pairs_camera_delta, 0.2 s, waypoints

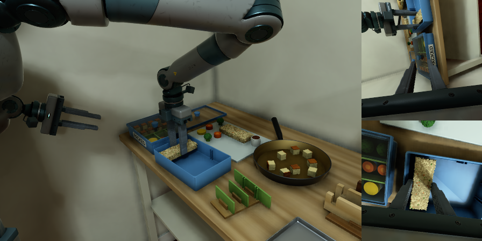R -8 97 927, 9 91 41, 61 28 -74, 50. L -305 6 924, 85 19 49, -30 94 18, 30. Base. Camera 512, -9 -91 -41

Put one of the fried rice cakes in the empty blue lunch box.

R: position x=+1 y=+17 z=+7 rotation rx=+0.1 ry=+0.0 rz=+0.0 grip=-2 | L: position x=+0 y=+0 z=+0 | base forward=+0 left=+0 turn_left=+0.0
